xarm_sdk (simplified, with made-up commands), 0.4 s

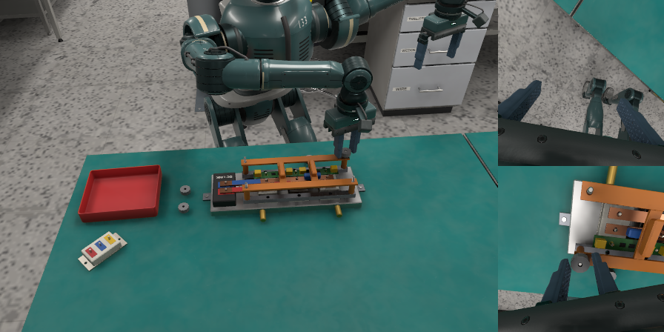R 480 -7 94, 0 0 -100, -1 -100 0, 32. L 360 340 198, 0 -1 -100, 8 -100 1, 110. Base. Camera 1143 -520 780, -69 27 -67, 40 92 -4
right.set_servo_cartesian([480.0, -6.8, 94.1, -179.9, -0.2, -0.7])
right.set_gripper_position(245)
left.set_servo_cartesian([360.0, 340.3, 197.7, 179.5, 0.2, 4.5])
left.set_gripper_position(850)
base.move(0.0, 0.0, 0.0)

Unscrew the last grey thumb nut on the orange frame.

right.set_servo_cartesian([479.8, -6.8, 93.9, -179.9, -0.1, -42.0])
right.set_gripper_position(152)
